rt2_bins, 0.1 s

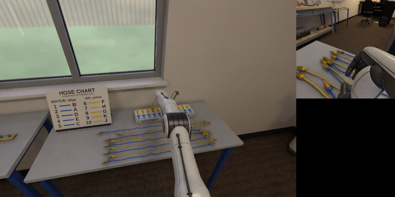R 695 -268 50, 12 -51 -85, -97 -22 0, 10, tips 24 45 154, 25 89 157, 9 62 105, -14 57 94, -30 56 85. Base. Camera 30 140 774, 82 -15 -56, -18 -98 0

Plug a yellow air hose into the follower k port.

0 130 126 124 128 128 128 237 128 128 128 128 128 128 128 128 128 128 128 128 128 128 128 128 128 128
